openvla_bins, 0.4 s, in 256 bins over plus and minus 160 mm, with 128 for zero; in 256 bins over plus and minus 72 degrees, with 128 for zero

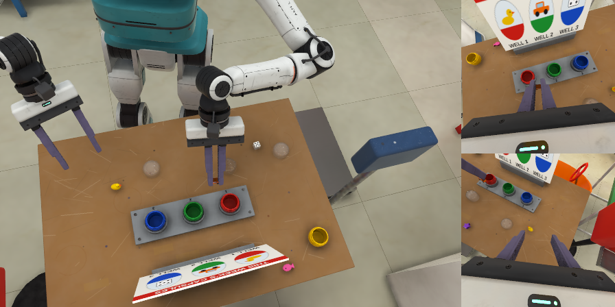R -357 3 829, 23 76 60, -81 49 -31, 71. L -38 65 876, -1 82 58, -99 8 -14, 14. Base. Camera 925, 9 -41 -91

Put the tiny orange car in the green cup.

128 128 128 128 128 128 141 94 175 123 129 123 117 24 128 128 128
